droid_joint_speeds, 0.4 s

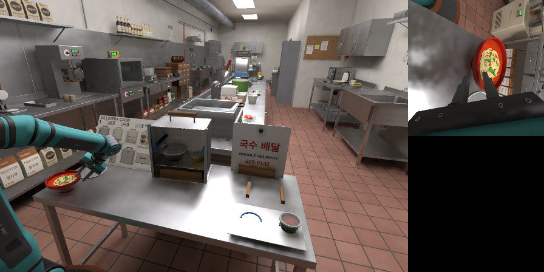R joints 16 -10 130 38 88 -42, 442 31 63, -18 69 -70, -18 68 71, 30. Base. Camera -412 -630 634, 93 5 -36, 6 -100 1

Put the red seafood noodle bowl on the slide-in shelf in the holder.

[-0.04, 0.00, 0.03, 0.00, -0.05, 0.01, 0.73, 0.000, 0.000, 0.000]
